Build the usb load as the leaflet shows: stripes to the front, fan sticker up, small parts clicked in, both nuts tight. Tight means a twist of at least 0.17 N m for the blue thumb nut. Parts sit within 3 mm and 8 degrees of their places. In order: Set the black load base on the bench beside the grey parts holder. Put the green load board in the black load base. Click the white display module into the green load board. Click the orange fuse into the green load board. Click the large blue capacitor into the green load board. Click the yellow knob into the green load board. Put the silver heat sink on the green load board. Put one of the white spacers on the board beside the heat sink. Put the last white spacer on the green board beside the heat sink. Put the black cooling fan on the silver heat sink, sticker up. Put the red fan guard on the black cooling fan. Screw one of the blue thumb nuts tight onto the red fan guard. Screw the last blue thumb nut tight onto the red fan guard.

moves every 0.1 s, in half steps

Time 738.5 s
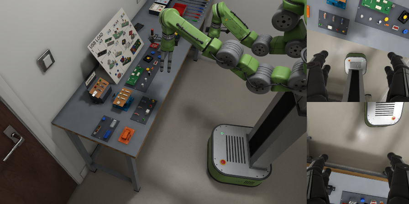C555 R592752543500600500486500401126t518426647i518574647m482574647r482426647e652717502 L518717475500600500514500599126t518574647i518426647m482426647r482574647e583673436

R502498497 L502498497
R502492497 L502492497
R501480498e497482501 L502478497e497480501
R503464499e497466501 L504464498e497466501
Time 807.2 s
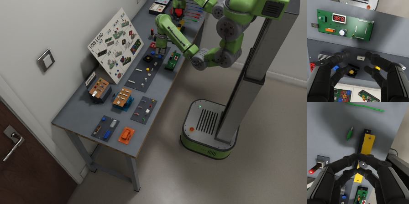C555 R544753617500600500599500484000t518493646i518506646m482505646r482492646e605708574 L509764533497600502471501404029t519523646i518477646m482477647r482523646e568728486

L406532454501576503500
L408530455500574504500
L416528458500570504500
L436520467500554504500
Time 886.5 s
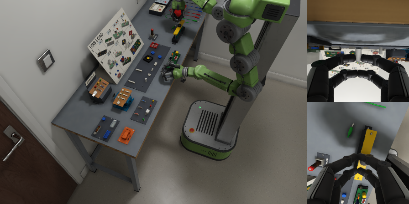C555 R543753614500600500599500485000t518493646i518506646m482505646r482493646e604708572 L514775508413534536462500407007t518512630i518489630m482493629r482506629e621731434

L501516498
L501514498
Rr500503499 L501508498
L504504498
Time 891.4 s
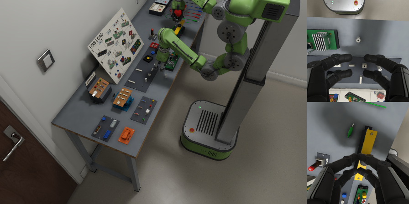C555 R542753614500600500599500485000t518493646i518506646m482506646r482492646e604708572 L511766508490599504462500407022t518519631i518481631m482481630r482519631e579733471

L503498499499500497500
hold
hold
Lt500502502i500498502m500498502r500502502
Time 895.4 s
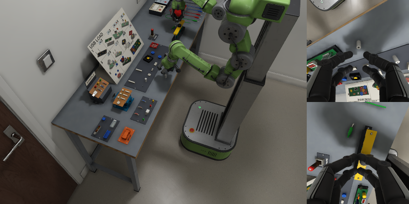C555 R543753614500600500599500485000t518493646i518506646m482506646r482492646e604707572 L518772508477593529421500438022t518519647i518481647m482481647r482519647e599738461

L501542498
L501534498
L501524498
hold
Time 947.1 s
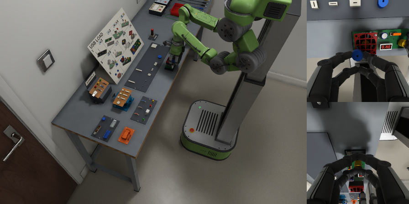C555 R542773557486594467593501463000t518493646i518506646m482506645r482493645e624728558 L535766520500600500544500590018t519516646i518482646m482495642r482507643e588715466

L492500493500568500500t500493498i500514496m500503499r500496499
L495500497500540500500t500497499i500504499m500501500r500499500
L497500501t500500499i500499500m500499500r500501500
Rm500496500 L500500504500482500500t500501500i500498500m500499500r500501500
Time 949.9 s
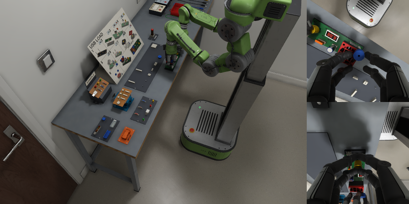C555 R542773557486593467593501463000t518493646i518506646m482505645r482492645e624728558 L526766522500600500514500401024t518521647i518481646m482481647r482520646e581727473

Lt500501500i500504500r500496500
Lt500499500i500501500m500501500r500501500
Lt500494499i500506498m500506498r500495499
L500502500500504500500t500489497i500512495m500512495r500489496
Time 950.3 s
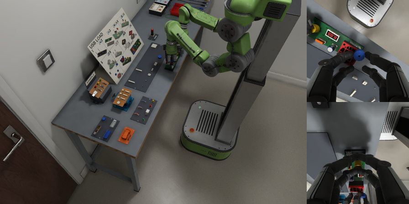C555 R542773557486593467593501463000t518493646i518506646m482505645r482492645e624728558 L527766522500600500515500401021t518521647i518483646m482485646r482517646e581727473

L498500503500526500500t500487495i500515493m500515493r500485494
L499500509500552500500m500510496
L502500513500580500500t500488496i500516494m500506498r500493498
L504500516500602500500
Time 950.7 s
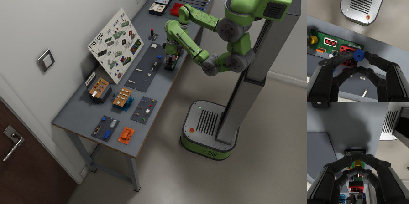C555 R542773557486593467593501463000t518493646i518506646m482505645r482492645e624728558 L527766523500600500491500400018t519519646i518485646m482495642r482507642e581726473

L507500516500612500500
L510500515500614500500
L512500512500616500500
L513500510500616500500
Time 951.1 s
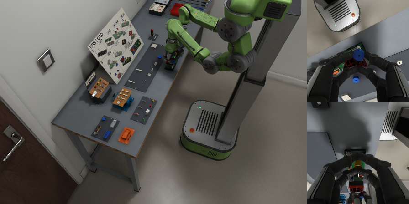C555 R542773557486593467593501463000t518493646i518506646m482505645r482492645e624728558 L529766526500600499417500444018t519519646i518485646m482495643r482507643e581722473

L515500506500614500500
L515500502500614500500
L516500500501616498500
L515500497501616498500
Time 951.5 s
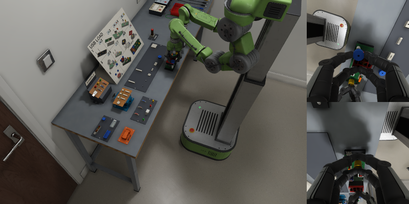C555 R542773557486593467593501463000t518493646i518506646m482505645r482492645e624728558 L532766527500600499402500522018t519518646i518484646m482495643r482507643e583719472

L513500494500616500500
Re503504499 L511500490502614501500e515474483
L509500489500614500500e514484485
L507500488500616500500e512498488
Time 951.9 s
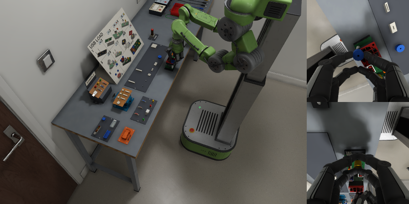C555 R542773557486593467593501463000t518493646i518506646m482505645r482492645e624728558 L535766525500600500440500580018t519518646i518484646m482495643r482507643e586714469

L504500486500616500500e509502489
L500500484501616498500e509502489
L496500484501616498500e507502492
L495500485500612500500e506500494
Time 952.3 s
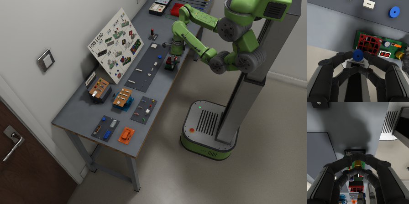C555 R542773557486593467593501463000t518493646i518506646m482505645r482492645e623729558 L535766521500600500527500596018t519517646i518483646m482495643r482507643e588715467

L493500489500590500500e502504497
Rm500497500 L494500494500564500500t500493497i500513495m500504498r500496498e500504500
L495500497500538500500t500498499i500505498m500502499r500499499
Lt500501500i500499500m500499500r500501500
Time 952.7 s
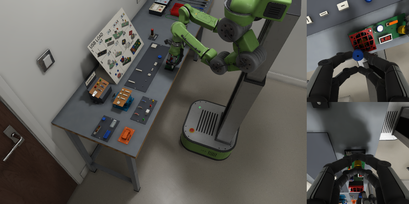C555 R542773557486593467593501463000t518493646i518506646m482505645r482492645e623729558 L534766519500600500569500572019t519518646i518483647m482495643r482507643e588715466

Rr500503500 L501500503500484500500t500501500i500499500r500501500
L505500507500452500500t500502500i500498500m500498500r500502500
Rm500498499e503494499 L505500512500420500500t500502500i500498500m500497500r500502500
Rr500502499 L505500515500398500500t500505500i500496500m500492501r500507501
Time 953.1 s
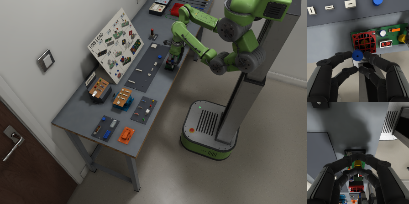C555 R542773557486593467593501463000t518493646i518506646m482505645r482492645e623729558 L535766520500600500546500589025t519520646i518479647m482492643r482509643e588717467

L503500515500388500500t500503500i500496500m500488503r500510502
L502502517500384500500i500498500m500489503r500510502
Rm500497500 L497500517500384500500m500491502r500508502
L494500518500384500500m500495501
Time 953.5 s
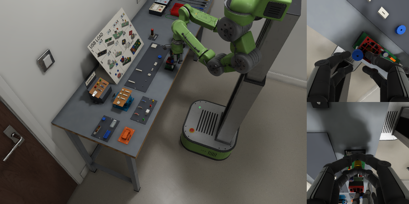C555 R542773557486593467593501463000t518493646i518506646m482505644r482492644e624728558 L535766524500600500468500595031t519523646i518476647m482481646r482520646e586721469

Rr500503500 L491500516501386498500m500497501r500503501
L488500512500386500500
L485500510500384500500
L484500507500384500500
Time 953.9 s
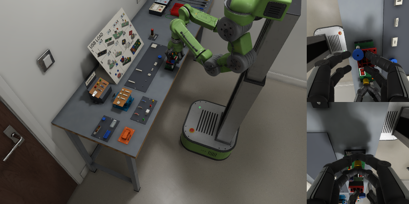C555 R542773557486593467593501463000t518493646i518506646m482505644r482492644e624728558 L533766526500600500409500543031t519523646i518476647m482478647r482522646e583725472

L482500503500386500500e485512514
L481500501500386500500e489502510
Rm500497500 L483500497500386500500e491498507
L483500493500384500500e493500505
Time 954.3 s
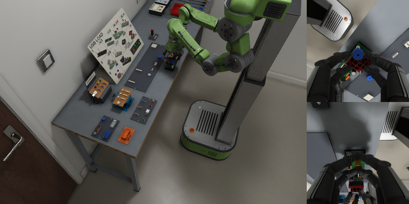C555 R542773557486593467593501463000t518493646i518506646m482505644r482492644e624728558 L529766527500600500407500464031t519523646i518476647m482477647r482522646e581726474

L485500489500384500500e496502502
L486500487500386500500e498500499
L490500485500386500500e502498497
L493500484500388500500e503498495
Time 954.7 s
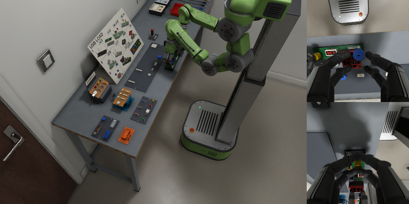C555 R542773557486593467593501463000t518493646i518506646m482505644r482492644e624728558 L527766524500600500462500408031t519523646i518476647m482477647r482522646e580726474

L496500486500410500500e503502495
L501500491500436500500t500498500i500503500m500503500r500498500e504502498
L500502496500462500500t500496500i500506500m500505500r500495500e503502499
L499500497500478500500t500496500m500505500
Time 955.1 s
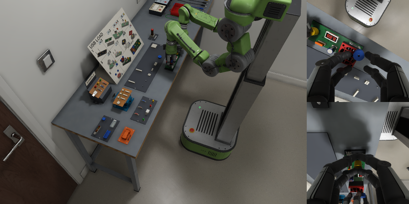C555 R542773557486593467593501463000t518493646i518506646m482505644r482492644e624728558 L527766522500600500511500401027t519521646i518479647m482480647r482521646e581727473

Lt500496500i500506500m500505500r500495500
Lt500499499i500502499m500502499r500499499
Lt500496498i500507497m500506498r500495498
Rm500496500 Lt500492497i500512495m500510496r500490496
